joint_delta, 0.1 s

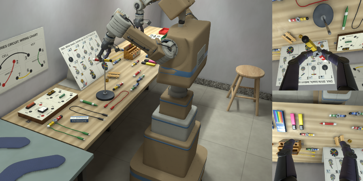R joints 141 15 -116 99 -70 44 81, 376 -162 245, 0 0 -100, 0 100 0, 126, tips 0 -74 146, 0 74 147. L joints 141 41 -114 121 -71 14 71, 419 258 231, 37 -6 -93, 14 99 -1, 18, tips 0 17 145, 0 -18 146. Torso joints 420. Base. Camera -434 1622 910, 36 -79 -49, -90 -43 3

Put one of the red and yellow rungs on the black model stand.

R499500500501501499501500 L523471481514489502625486t500479490i500532484 B500500500
